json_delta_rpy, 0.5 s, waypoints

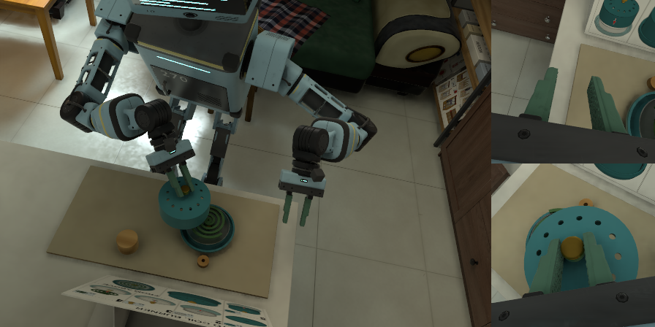R 535 155 168, 44 59 -68, 81 -59 1, 23. L 521 448 174, 70 11 -70, 16 -99 0, 34. Base. Camera 1112 364 1067, -63 -7 -78, -28 95 14

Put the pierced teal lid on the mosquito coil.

{"right": {"position": {"x": 4.5, "y": 64.8, "z": -5.8}, "rotation": {"roll": -0.2, "pitch": 0.0, "yaw": -0.1}, "grip": 0.00}, "left": {"position": {"x": -0.2, "y": 0.0, "z": 0.0}, "rotation": {"roll": 0.0, "pitch": 0.0, "yaw": -0.2}}, "base": {"forward": 0.0, "left": 0.7, "turn_left": 0.0}}
